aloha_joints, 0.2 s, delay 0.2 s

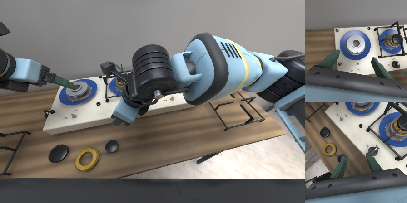R joints 117 14 -81 117 -104 72 31, 391 100 116, 15 49 -86, 96 -29 1, 59. L joints 125 75 -76 132 -100 85 52, 467 319 171, 50 -4 -87, -9 -100 -1, 96. Torso joints 376. Base. Head 0 52. Camera 200 0 421, 62 0 -79, 0 -100 0
[2.175, 1.305, -1.330, 2.298, -1.747, 1.484, 0.902, 0.87, 2.049, 0.245, -1.420, 2.045, -1.807, 1.253, 0.545, 0.53, 0.376, 0.000, 0.000, 0.000, 0.002, 0.908]

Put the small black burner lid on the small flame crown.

[2.175, 1.305, -1.330, 2.299, -1.746, 1.484, 0.903, 0.87, 1.964, 0.123, -1.501, 2.066, -1.893, 1.191, 0.479, 0.53, 0.376, 0.000, 0.000, 0.000, 0.005, 0.908]
